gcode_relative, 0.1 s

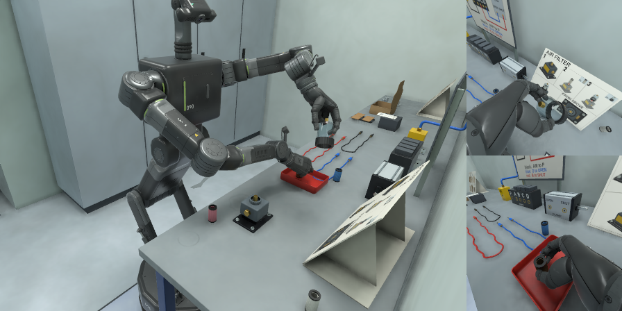R 401 298 911, -27 61 -75, 92 40 0, 21, tips 16 29 124, 23 66 125, 6 65 125, -10 43 56, -22 42 51. L 536 107 1191, 35 -57 -74, -64 -72 25, 40, tips 15 -19 124, 24 -77 126, 6 -73 125, -10 -43 56, -22 -42 51. Base. Camera 844 -752 1516, -55 70 -46, 77 64 6

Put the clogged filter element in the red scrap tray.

T1 G91 G1 X0.2 Y0.2 Z-0.4 A0.0 B0.0 C0.0 S6.1
T1 M100 (thumb) -1.0 -1.1 0.3
T2 G91 G1 X0.0 Y0.0 Z0.0 A0.0 B0.0 C0.0 S25.1
